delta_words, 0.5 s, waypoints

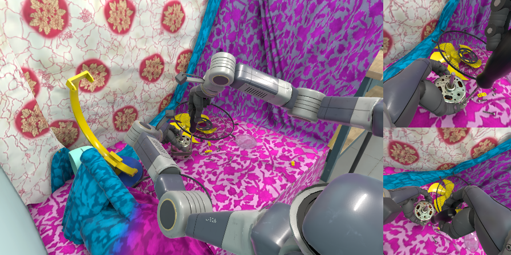R 3 487 734, -14 99 -7, -25 3 97, 21, tips 15 28 124, 23 64 125, 6 65 125, -10 41 60, -21 40 54. L -53 614 753, 62 76 18, 27 0 -96, 68, tips 15 -6 125, 24 -88 125, 7 -89 126, -11 -43 56, -22 -42 51. Camera 675, -1 59 81, 100 2 0

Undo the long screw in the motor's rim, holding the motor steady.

R left 18 up 2 near 8 tipaway 6 ccw 42 tipright 6 close 15t501511497i499495498m500494498r499502497l500502497 L right 1 up 1 near 1 tipaway 0 close 15t504457491i498521498m500523495r501500501l501501501
